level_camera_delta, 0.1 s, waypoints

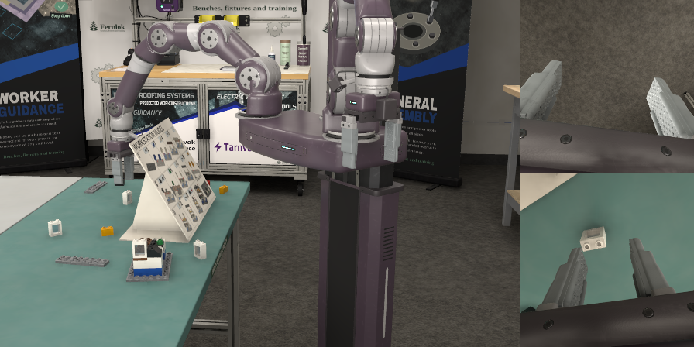R -427 511 1957, 0 100 -1, -39 -1 -92, 48. L 207 270 1185, 0 100 -1, 84 1 55, 94. Base. Camera 1360, 0 25 97, 100 0 0

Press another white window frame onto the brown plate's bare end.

R507517522501497500500 L500500499500500500500 B499500500
